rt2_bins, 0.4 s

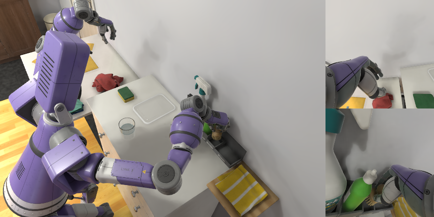R 622 -353 1121, 15 -11 -98, 80 -57 19, 14, tips 15 28 124, 24 56 125, 6 58 125, -10 43 56. L 495 340 1270, 3 -8 -100, -94 -34 0, 32, tips 15 -23 124, 23 -70 126, 6 -70 125, -10 -40 66. Base. Camera 13 -694 1955, 43 52 -74, 78 -62 2

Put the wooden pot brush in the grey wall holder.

0 128 130 103 128 128 128 254 128 128 128 128 128 128 128 128 128 128 128 128 128 128 128 128 128 128 170 128 128 128 128 128 128 128 128 128 128 128 128 128 128 128
